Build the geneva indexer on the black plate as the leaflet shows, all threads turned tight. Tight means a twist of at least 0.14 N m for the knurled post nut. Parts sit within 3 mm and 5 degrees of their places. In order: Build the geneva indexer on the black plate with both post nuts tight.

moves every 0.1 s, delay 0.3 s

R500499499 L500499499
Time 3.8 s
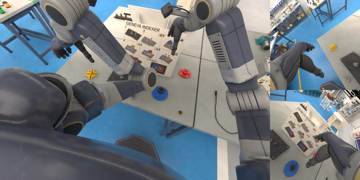C560 R539574357494600506505494600096t515488623i521606624m504606625r487607622l472604602e584573284 L440574335506599509592499460096t515512623i521394624m504394625r487393622l472396602e505583312

hold
Li501500500r500511501l500502501
Li502500500m501500500r500542494l502524507
Li502500500m502500500r502563467l506554496
Lr503551448l507561468
Li501500500l504538454
Ll502511463
Ll500500484
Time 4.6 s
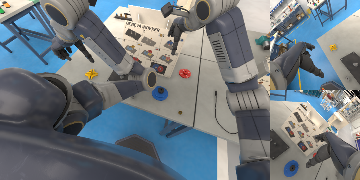C560 R539574357494600506505494600096t515488623i521606624m504606625r487607622l472604602e584573284 L440574335506599509592499460096t515512623i523394624m505394625r488449603l476437606e505583312

Lr500499495l501500495
Ll500500498
Ri501500500r500489501l500498501
Ri502500500m501500500r500458494l502476507 Lr500500499
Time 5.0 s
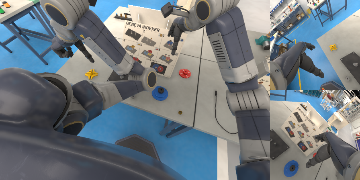C560 R539574357494600506505494600096t515488623i521606624m504606625r487607622l472604602e584573284 L440574335506599509592499460096t515512623i524395624m506394625r490460570l479461561e505583312

Ri502500500m502500500r502437467l506446496
Rm502500500r503449447l507439468
Rr502476456l505461455
Rl501489465
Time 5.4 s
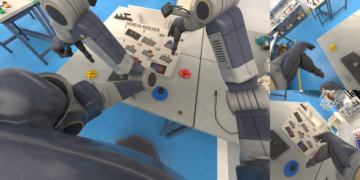C560 R539574357494600506505494600096t515488623i522605624m504606625r487577620l473589608e584573284 L440574335506599509592499460096t515512623i524395624m506394625r490460566l479461560e505583312

Rr500500496l500501484
Rr500500498l500501494
Rr500501496l501500497 B500500505
B500500518
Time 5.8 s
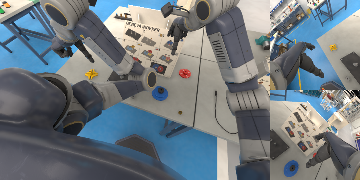C560 R539574357494600506505494600096t515488623i523606624m506606625r490539570l478538564e584573284 L440574335506599509592499460096t515512623i524395624m506394625r490460566l479461560e505583312

Rr500500498 B500500535
Rr500500499 B500500549
B500500559
B500500564
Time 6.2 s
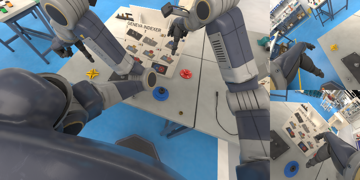C560 R539574357494600506505494600096t515488623i523606624m506606625r490540567l479539560e583573286 L440573335505599509592499460096t515512623i524395624m506394625r490460566l479461560e503583313

B500500564
B500500558
B500500546
B500500532
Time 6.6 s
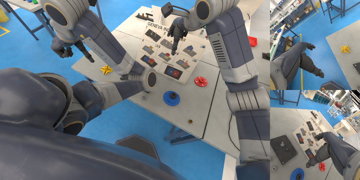C560 R539574357494600506505494600096t515488623i523606624m506606625r490540566l479539560e583573286 L440574335506599509592499460096t515512623i524395624m506394625r490460566l479461560e503583313

B500500515
hold
L501499498
hold
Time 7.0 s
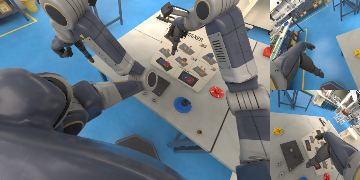C560 R539574357495600506505494600096t515488623i523606624m506606625r490540566l479539560e585573284 L440574335506599509592498460096t515512623i524395624m506394625r490460566l479461560e505583312

hold
hold
R506495497502501499500 L506501496500503500500t500494501i500510501m500507500e509500490
R515491494504502498500 L515503493500506501500t500488501i500515501m500512500e520498477
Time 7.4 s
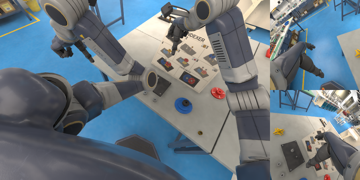C560 R539574357494600506505494600096t515488623i523606624m506606625r490540566l479539560e584573284 L440573335506599509592499460096t515512623i524395624m506394625r490460566l479461560e505583313

R528484490506503498500 L527505488501510501500t500488501i500514500m500512500e531499459
R538478488508504497500 L536507483501514502500t500487500i500511500m500512500e535500440
R544474486509505497500 L541509480500517502500t500488500i500512500m500512500e531502427
R545473485509506497500 L543510480500518502500t500487500i500513500m500512500e521504420
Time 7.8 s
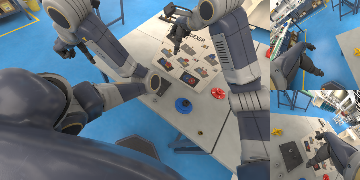C560 R543572356496599510507490599096t515488623i523606624m506606625r490540566l479539560e589573282 L445575333506599509589499454084t515504624i524407625m506403625r490460566l479461560e513582302

R544473486508506496500 L543511481500518502500t500487500i500512500m500512500e510506417
R544474488506506496500 L543512482500518502500t500489500i500511500m500512500e497507419
R544474488505506497500 L543512482500518502500t500490500i500505500m500512500e486509425
R544474488504506497500 L543511482500518501500t500493500i500504500m500505500e479512437
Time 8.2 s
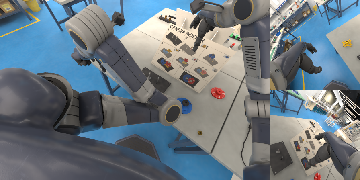C560 R563560351502597524514476596096t515488623i523606624m506606625r490540566l479539560e598572275 L463579326505600509574502433054t515489624i524422625m506417625r490460566l479461560e522584268

R545474487503505497500 L543511481499518501500t500497500m500504500e474518454
R545474488504505498500 L543512482499518501500t500501500i500501500m500501500e471522467
R544474488504506498500 L543513482500518501500t500495499i500504499m500505499r500500499l500500499e470521475
R544475488504506497500 L542513482500518501500t500498500i500501500m500501500l501500500e472520482
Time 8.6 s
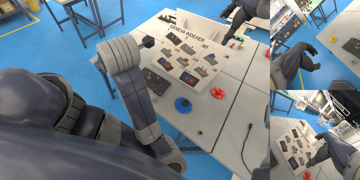C560 R583549346509595530521469593096t515488623i523606624m506606625r490540566l479539560e606568268 L482584318504600508553504415033t515477624i524430625m506429625r490460566l479461560e513591240

R545475488503506497500 L541512482499519501500t500494499i500503499m500502499l500500499e476519491
R545475488502506498500 L542513482499519501500t500501500i500498500m500498500l500500501
R545476488501505498500 L542514482500518501500
R545477488499505498500 L541514482500518500500i500498501r500500501
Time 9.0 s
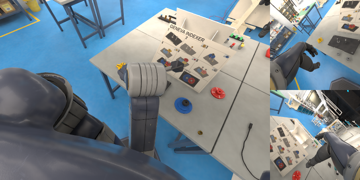C560 R604538341515593534528463589096t515488623i523606624m506606625r490540566l479539560e612562261 L502590310503600506527505404027t515475624i524432625m506432625r490460566l479461559e500600232

R544480488498506498500 L541514482499518500500
R540485489498506498500 L541514483499518501500
R529491492499504498500 L541515483499518501500e493511510
R517496495499503499500 L541516483500518500500e494515518
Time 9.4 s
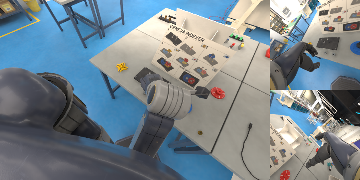C560 R625527336520592533534462586096t515488623i523606624m506606625r490540566l479539560e616555257 L521597302502600505499505400030t515475624i524431625m506431625r490460566l478461560e492606230

R507499498 L540516483500518500500e496514520
L540517483499518500500e499510518
L540518484499518500500e500508519
R498499499 L540519484499518500500e501506514
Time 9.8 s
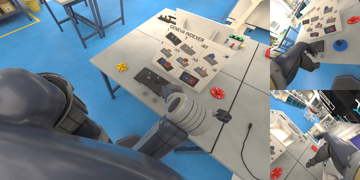C560 R637524333523593529538464585096t515488623i523606624m506606625r490540566l479539560e617552255 L540604295501600504472504404030t515476624i524431626m506431625r490460566l478461560e489611236

L539519484500519499500e502504512
L539521484500519499500e503504513
L538523485499518500500e504501510
L537524485499518500500
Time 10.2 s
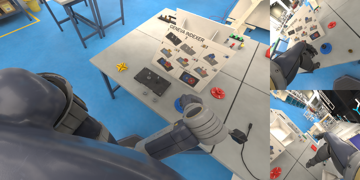C560 R638525333523593529538464585096t515488623i523606624m506606625r490540566l479539560e617552255 L558613287500600502447502416030t515476624i524431626m506431625r490460566l478461560e489614242

L535526486500518499500
L533529487500518499500
L530533488499518499500
L526535490499518499500
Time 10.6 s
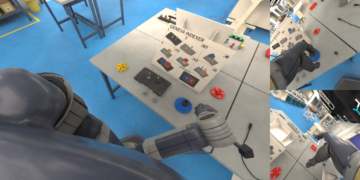C560 R637525333523593529538464585096t515488623i523606624m506606625r490540566l479539560e617552255 L575624280499600501425500434030t515476624i524431626m506431625r490460566l478461560e491614246

L518535494500516499500
L511533497500513499500
L505525499500508499500
L502516501500504498500
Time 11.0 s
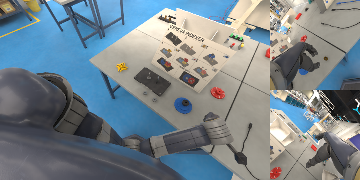C560 R637525333523593529538464585096t515488623i523606624m506606625r490540566l479539560e616552255 L587640274499600500410499456030t515476624i524431626m506431625r490460566l478461560e492615249

L500509501
L499504501
L499501500500500500500
hold
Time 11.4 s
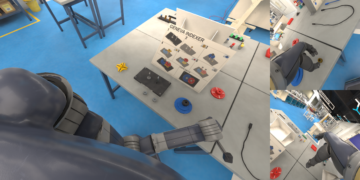C560 R637525333523593529538464585096t515488623i523606624m506606625r490540566l479539560e617552255 L590650274500600500406500466030t515476624i524431626m506431625r490460566l478461560e490616251

hold
hold
hold
hold
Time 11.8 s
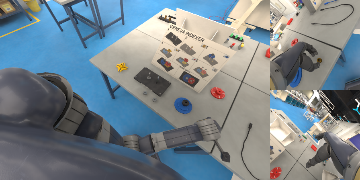C560 R637525333523593529538464585096t515488623i523606624m506606625r490540566l479539560e617552255 L590651274500600500406500466030t515476624i524431626m506431625r490460566l478461560e490616251

R497498499 L498498500e501499496
R496498499
R497498499
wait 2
L498502500
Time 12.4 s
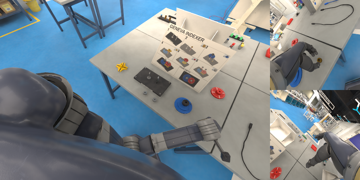C560 R637524333523593529538464585096t515488623i523606624m506606625r490540566l479539560e617552255 L590650274500600500406500466030t515476624i524431626m506431625r490460566l478461560e490616250

L498504500
L498508500
L498511501
L498512500
L498510500
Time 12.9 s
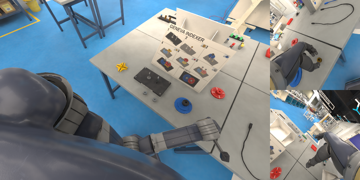C560 R637524333523593529538464585096t515488623i523606624m506606625r490540566l479539560e616552255 L590652274500600500406500466030t515476624i524431626m506431625r490460566l478461560e490616251

L499507499
L499503499
hold
L499500500
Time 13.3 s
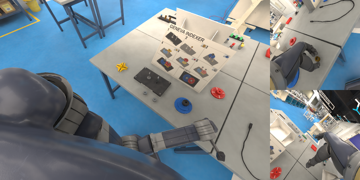C560 R637524333523593529538464585096t515488623i523606624m506606625r490540566l479539560e616552255 L589657275500600500406500466030t515476624i524431626m506431625r490460566l478461560e489617251

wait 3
Li500499500
Lt500492501i500505500m500507501
Lt500491500m500510500
Lt500495500i500506500m500505500
Lt500495500i500506500m500504500
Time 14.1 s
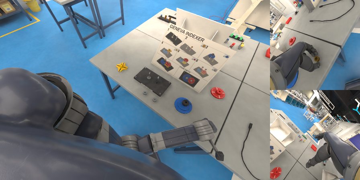C560 R637524333523593529538464585096t515488623i523606624m506606625r490540566l479539560e617552255 L589657275500600500406500466028t515474624i524432626m506432625r490460566l478461560e489617251

Lt501488496i499506498m500505497r500500498l501500498
Lt502476491i498510496m500511495r500500497l501500497
Lt503472488i498511495m500511494
Lt502480493i499509497m500508497r500500497l501500497
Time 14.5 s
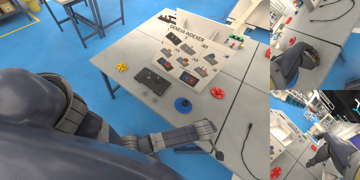C560 R637524333523593529538464585096t515488623i523606624m506606625r490540566l479539560e617552255 L589657275500600500406500466016t515469625i524438626m506439625r490460566l479461560e489617251

L498497499m500509496r500500497
L498493499i498510497m499510496l501500497
L498485501501500498500r500500497
L496474503503500494500t501482494i498509497m499509496l500500498
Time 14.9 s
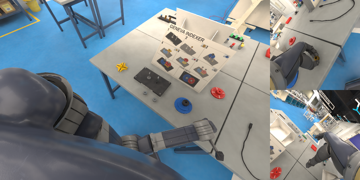C560 R637524333523593529538464585096t515488623i523606624m506606625r490540566l479539560e616552255 L589657275500600500406500466013t515467624i524438625m506439625r490460562l479461556e489617251

L491467509504500491500t501483494r500500497l500500498
L485464517506500487500
L479465525507500485500t502482493r499499498l500499499
L474470533507500486500t502481493i499510497l500499499
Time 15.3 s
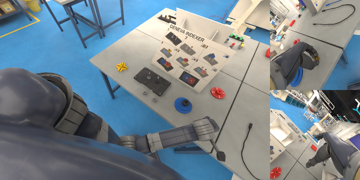C560 R637524333523593529538464585096t515488623i523606624m506606625r490540566l479539560e616552255 L588647277508600504406508466013t515467624i523438625m505439625r491460559l479461553e485619252

L472475540505500488500
L471480543503500492500t502480493m500510496r500499499l500499499
L470484544502500496500
L470487545e496501505
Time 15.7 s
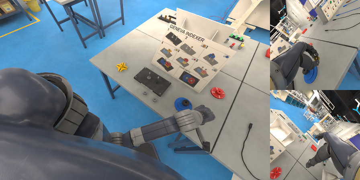C560 R637524333523593529538464585096t515488623i523606624m506606625r490540566l479539560e617552255 L578633291528595513410531468013t515466624i524438625m505439625r490459557l479460552e472624257

L470490545t501481493m500509496r500499499l500499499e502500504
L470492545e506499505
L469493546
L469494546500500501500
